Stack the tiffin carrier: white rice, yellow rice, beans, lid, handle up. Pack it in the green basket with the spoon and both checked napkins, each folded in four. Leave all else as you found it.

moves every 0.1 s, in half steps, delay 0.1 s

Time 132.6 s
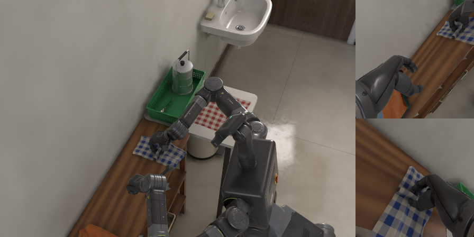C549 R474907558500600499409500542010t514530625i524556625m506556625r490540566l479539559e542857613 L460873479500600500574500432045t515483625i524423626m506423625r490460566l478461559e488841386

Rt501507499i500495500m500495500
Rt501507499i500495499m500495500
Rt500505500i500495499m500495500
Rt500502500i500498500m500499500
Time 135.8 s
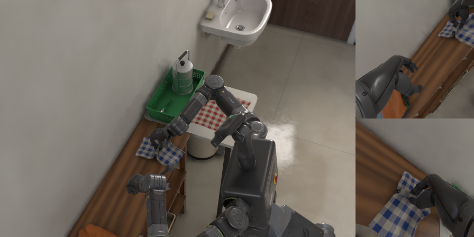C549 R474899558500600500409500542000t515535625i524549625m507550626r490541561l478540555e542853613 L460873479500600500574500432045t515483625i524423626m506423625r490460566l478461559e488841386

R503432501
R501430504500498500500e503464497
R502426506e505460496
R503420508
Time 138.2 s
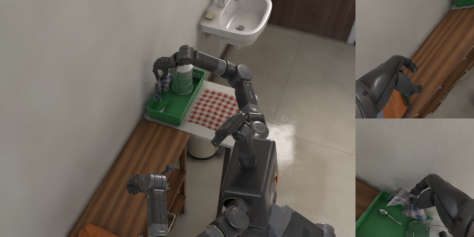C549 R475854632484599506409483537000t515535625i524549625m507550626r490541561l478540555e575847624 L460873480500600500574500432045t515483625i524423626m506423625r490460566l478461559e488841386

hold
hold
hold
hold
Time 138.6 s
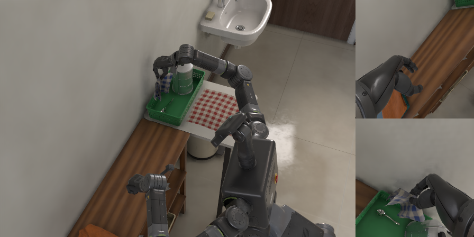C549 R475854634484599506409483537000t515535625i524549625m507550626r490541561l478540555e575847624 L460873480500600500574500432045t515483625i524423626m506423625r490460566l478461559e488841386

R502496495
hold
hold
hold
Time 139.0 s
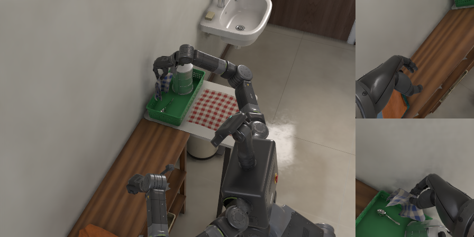C549 R475854633484599506409483537000t515535625i524549625m507550626r490541561l478540555e575847624 L460873480500600500574500432045t515483625i524423626m506423625r490460566l478461559e488841386

hold
hold
hold
hold
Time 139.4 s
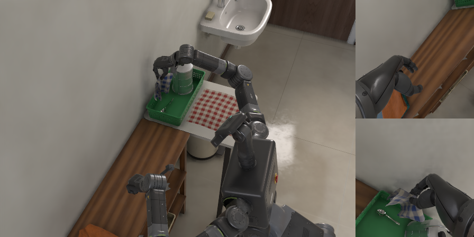C549 R475854633484599506409483537000t515535625i524549625m507550626r490541561l478540555e575847624 L460873480500600500574500432045t515483625i524423626m506423625r490460566l478461559e488841386

hold
hold
R502514499
R501532502501502502500
R501554502501504502500
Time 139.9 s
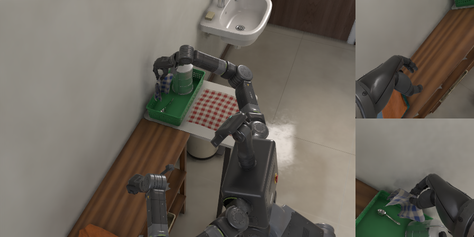C549 R475856633484599506409483537000t515535625i524549625m507550626r490541561l478540555e575848624 L460873480500600500574500432045t515483625i524423626m506423625r490460566l478461559e488841386

R499566503
R498574501
R498572501
R503568497499500498500
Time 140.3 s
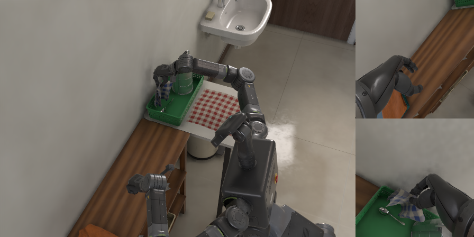C549 R475870634484598507409482539000t515535625i524549625m507550626r490541561l478540555e579852625 L460873480500600500574500432045t515483625i524423626m506423625r490460566l478461559e488841386

R512564493
R524554489499500496500
R533546486498500494500
R538540482497500492500
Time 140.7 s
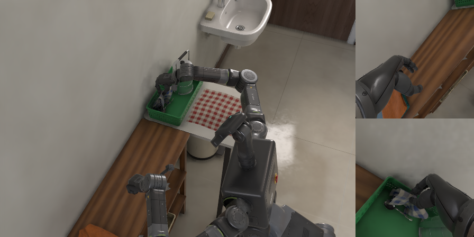C549 R478883633486599506409484539000t515535625i524549625m507550626r490541561l478540555e583856625 L460873480500600500574500432045t515483625i524423626m506423625r490460566l478461559e488841386

R540538481497500491500
R538534482496500489500
R538530482493500486500
R538526482492500484500
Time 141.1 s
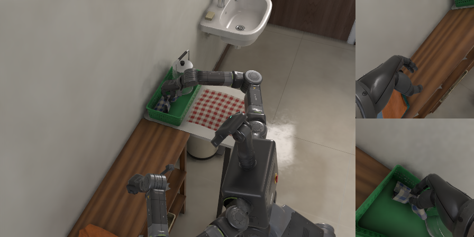C549 R486891629492600503408492539000t515535625i524549625m507550626r490541561l478540555e589857625 L460873480500600500574500432045t515483625i524423626m506423625r490460566l478461559e488841386

R539524484493500481500
R535524485493500481500
R531526485491500480500
R523528487490500478500
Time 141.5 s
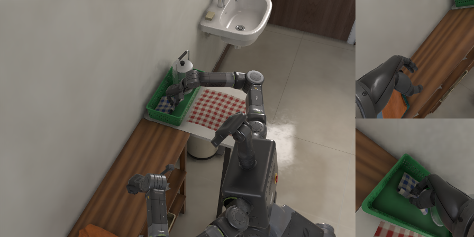C549 R494897626505600498408506539000t515535625i524549625m507550626r490541561l478540555e592858625 L460873480500600500574500432045t515483625i524423626m506423625r490460566l478461559e488841386

R516528492489500476500e475494503
R511526494492500477500
R509518495494500483500
R507510495497500491500t500505499i500501500m500500499r500500501l500499501
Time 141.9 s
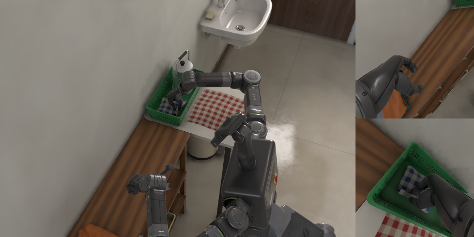C549 R497903624521597491410523538000t515535625i524549625m507550626r490541561l478540555e588857625 L460873480500600500574500432045t515483625i524423626m506423625r490460566l478461559e488841386

R504502499499500496500t500499499i501510501m500508499r500500502l500500502
Rt500496499i500513500m500512499r500501504l500500503
Rt500494500i500514501m500512500l500500502
Rt500495500i500507499m500507500r500500502l500500502
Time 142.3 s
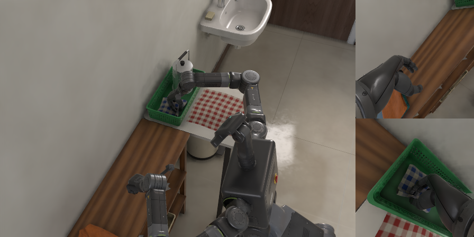C549 R498904624524597490411526538011t515534624i524559626m507559625r490541564l478540557e587857625 L460873480499600500574501432045t515483625i524423626m506423625r490460566l478461559e488841386

Rt500498500r500499501
Ri500499499r500499501l501500501
Rl501499501
hold
Rr500500501
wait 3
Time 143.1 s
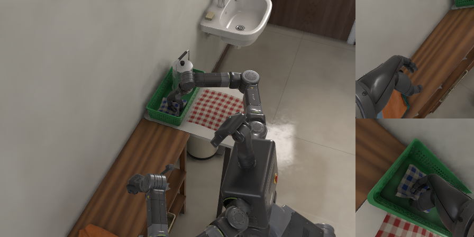C549 R498904624524597490411526538018t515530624i524563625m507564625r490540566l479539560e587857625 L460873480500600500574500432045t515483625i524423626m506423625r490460566l478461559e488841386

R500480500502500506500
R498460501504500511500
R497440499507500514500
R496428499509498518500
R496420499509498520500
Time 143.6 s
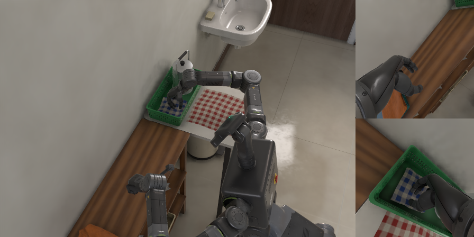C549 R497897625518598492410519539018t515530624i524563625m507564625r490540566l479539560e589856625 L460873480500600500574500432045t515483625i524423626m506423625r490460566l478461559e488841386

R494422496508498521500t500497500i500503500m500503500
R492430473507500519500t500491500i500509500m500509500
R490442448505502515500t500488500i500512500m500511500
R486462416t500491500
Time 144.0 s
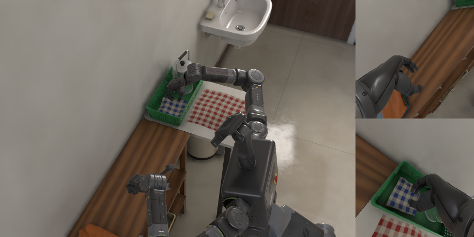C549 R495882623503600498408504538025t515527624i524566625m507567625r490540566l479539560e591855625 L460873480500600500574500432045t515483625i524423626m506423625r490460566l478461559e488841386

R483478395501504504500
R482486385501504502500e440482498
R484488385500504500500e435474496
R486490384499504498500
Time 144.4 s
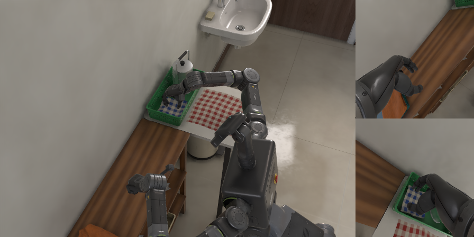C549 R491877604499600500409499541042t515518624i524575625m507575625r490540566l479539560e583853625 L460873480500600500574500432045t515483625i524423626m506423625r490460566l478461559e488841386

R486490384500504500500
R484490385500504500500
R484488385500504500500
R484490387500504500500e399466462
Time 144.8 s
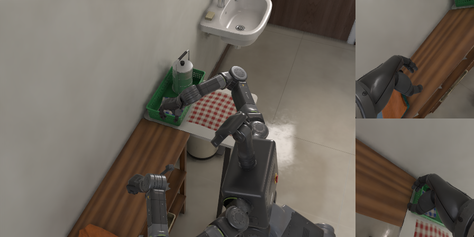C549 R488875580499600500410499544042t515518624i524576625m507575625r490540566l479539560e566848622 L460873480500600500574500432045t515483625i524423626m506423625r490460566l478461559e488841386

R487490394500504500500
R489492417
R493492445497502499500
R499496473
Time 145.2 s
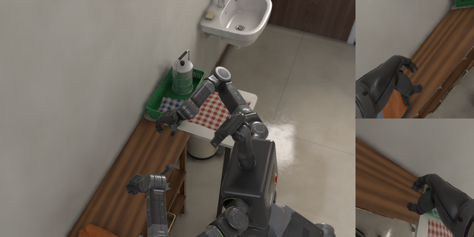C549 R485874559500600501411499546042t515518624i524576625m507575625r490540566l479539560e547841614 L460873479500600500574500432045t515483625i524423626m506423625r490460566l478461559e488841386

hold
hold
hold
hold
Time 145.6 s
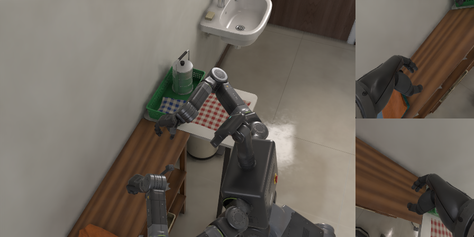C549 R484873555500600500411500546042t515518624i524576625m507575625r490540566l479539560e544841612 L460873479500600500574501432045t515483625i524423626m506423625r490460566l478461559e488841386

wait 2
R501498502
hold
R503498501
hold
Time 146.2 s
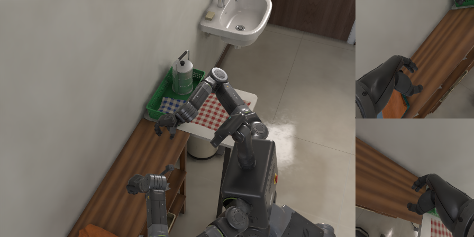C549 R484873556500600500411500546042t515518624i524576625m507575625r490540566l479539560e544841612 L460873479500600500574500432045t515483625i524423626m506423625r490460566l478461559e488841386

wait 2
B500500498
B500500492
B500500483
B500500473
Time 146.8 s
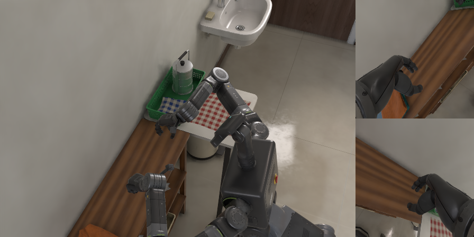C549 R485873557500600500412500548042t515518624i524576625m507575625r490540566l479539560e545841613 L460873481500600500573501431045t515483625i524423626m506423625r490460566l478461559e487841386

B500500465
B500500457
B500500449
B500500442
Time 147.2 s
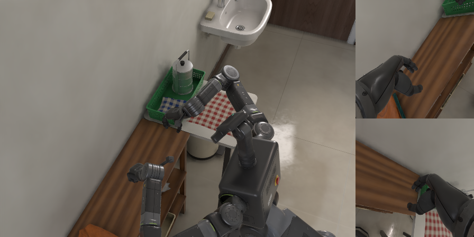C549 R494873568500600500418500557042t515518624i524576625m507575625r490540566l479539560e558841616 L460873495500600500564500424045t515483625i524423626m506423625r490460566l478461559e478841397

B500500435
B500500430
B500500426
B500500421
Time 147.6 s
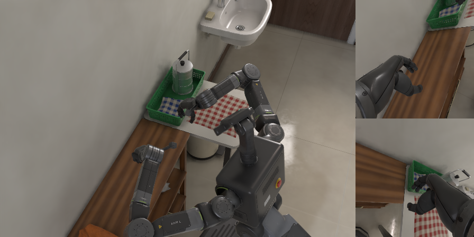C549 R512873584500600500431500572042t515518624i524576625m507575625r490540566l479539560e583841619 L465873519500600500548500412045t515483625i524423626m506423625r490460566l478461559e463841418

B500500419
B500500417
B500500415
B500500417
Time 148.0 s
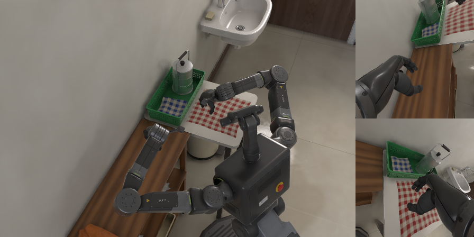C549 R538873598500600500450500587042t515518624i524576625m507575625r490540566l479539560e615841615 L477873547500600500526500403045t515483625i524423626m506423625r490460566l478461559e451841449

B500500418
B500500421
R502498499502500499500 B500500423
B500500429
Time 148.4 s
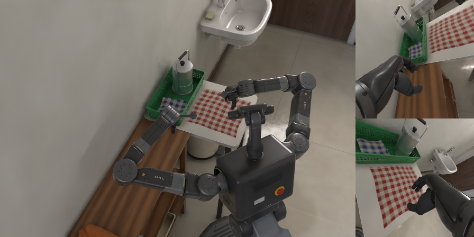C549 R567873606500600500472500596042t515518624i524576625m507575625r490540566l479539560e646841604 L495873571500600500502500400045t515483625i524423626m506423625r490460566l478461559e446841482

B500500433
B500500439
B500500446
B500500454
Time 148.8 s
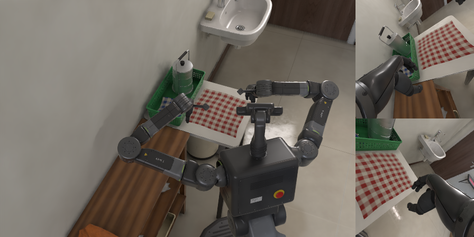C549 R590873607500600500491500600042t515518624i524576625m507575625r490540566l479539560e668841589 L513873586500600500483500402045t515483625i524423626m506423625r490460566l478461559e449841509

B500500462
R499498498 B500500470
B500500479
B500500488
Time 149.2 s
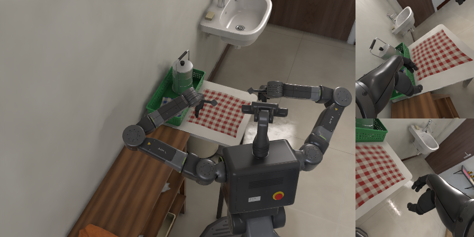C549 R603873606500600500502500600042t515518624i524576625m507575625r490540566l479539560e680841579 L524873593500600500472500404045t515483625i524423626m506423625r490460566l478461559e453841525

hold
hold
hold
R494500500500504500500 L504500511t500499500i500502500m500502500
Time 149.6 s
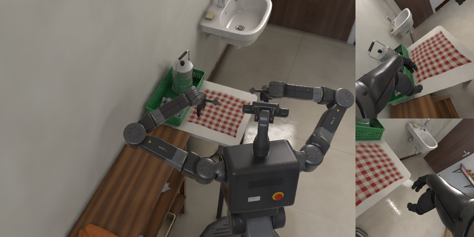C549 R605873606500600500503500600042t515518624i524576625m507575625r490540566l479539560e682841577 L526873594500600500471500404045t515483625i524423626m506423625r490460566l478461559e453841528

R482502504500508500500 L506504528501502502500
R465508510500512500500e459486521 L509508554501504504500
R454512514500518500500e442470523 L512512574502506506500t500499500
R445512518500522500500e432466525 L517514588502506506500
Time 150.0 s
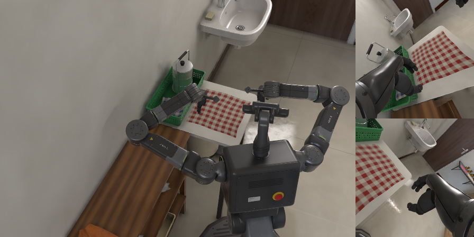C549 R600875607500600500510500600042t515518624i524576625m507575625r490540566l479539560e677840579 L527874602498600501469500405043t515482625i523424626m506425625r490460566l478461559e456841532

R443514519500524500500e429464521 L519516593502506506500
R441514519503524501500e421464518 L520514595504506505500
R442518517503524501500e422466513 L517518594504506505500
R446528515500522500500e424484513 L515528588504506505500
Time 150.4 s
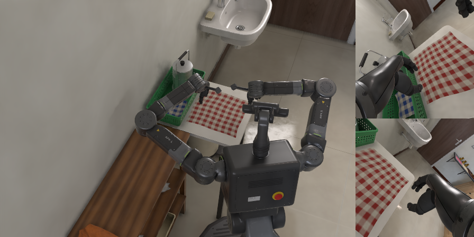C549 R588878612500600500527500596042t515518624i524576625m507575625r490540566l479539560e662832584 L530878622495600502465500406042t515482625i523424626m506425625r490460566l478461559e464841545

R452540515500520500500 L514542580504506505500
R469564509500514500500 L512564551
R485576505 L507574525503502501500
R496564499 L502564506
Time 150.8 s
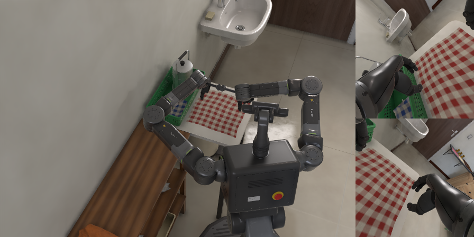C549 R579889615501600500538500592042t515518624i524576625m507575625r490540566l479539560e649832587 L533889636492600503462499408042t515482625i523424626m506425625r490460566l478461559e472845555

R501538497 L502540499e501514504
R501516497501500502500 L501516497
hold
hold
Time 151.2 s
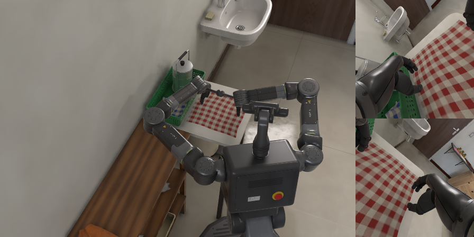C549 R579897615500600500538500592042t515518624i524576625m507575625r490540566l479539560e647838589 L533897636492600504461500408042t515482625i523424626m506425625r490460566l478461559e472849556

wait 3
R503498497
L504498499
hold
R502496499
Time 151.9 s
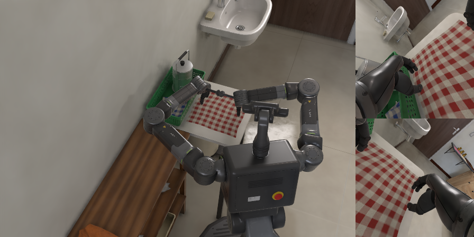C549 R579897615500600500538500592042t515518624i524576625m507575625r490540566l479539560e648838589 L533897636492600504462500408042t515482625i523424626m506425625r490460566l478461559e472849556

hold
hold
R502514499 L501512497
R504530499 L501528497
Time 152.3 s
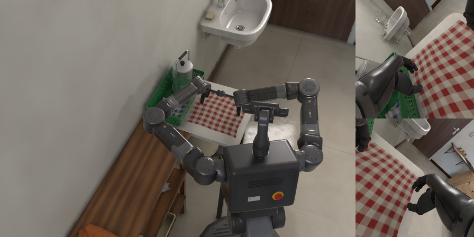C549 R579897615500600500538500592042t515518624i524576625m507575625r490540566l479539560e648838589 L533897637492600504462500408042t515482625i523424626m506425625r490460566l478461559e472849556

R503540497e493518505 L499540498
R501538497 L499536498
R499534498 L501532497
R501528497 L503528497
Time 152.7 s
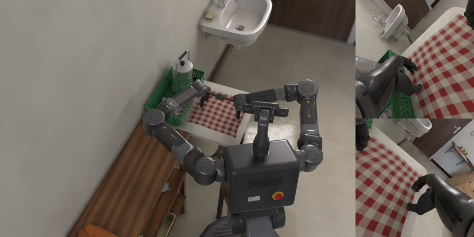C549 R579904615500600500539500592042t515518624i524576625m507575625r490540566l479539560e647841590 L533904637492600503462500408042t515482625i523424626m506425625r490460566l478461559e472852556

R501516497 L504516499
hold
hold
Rt500504500i500498500m500498500 Lt500497500i501504500m500503500
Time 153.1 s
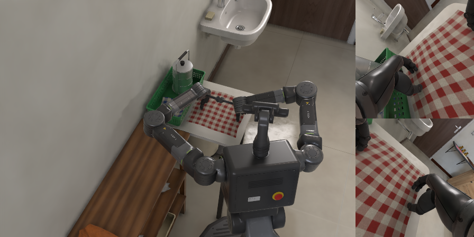C549 R579907615500600500539500592042t515518624i524576625m507575625r490540566l479539560e647843590 L533907637492600504462501408042t515482625i523425626m506425625r490460566l478461559e472854556

Rt500506500i500496500m500496500 Lt500495500i501506500m500505500
R502502499i500496500m500496500
Ri500496500m500496500 Lt500495500i500506500m500505500
Rt501505500i500496500m500496500 Lt500495500i500507500m500505500
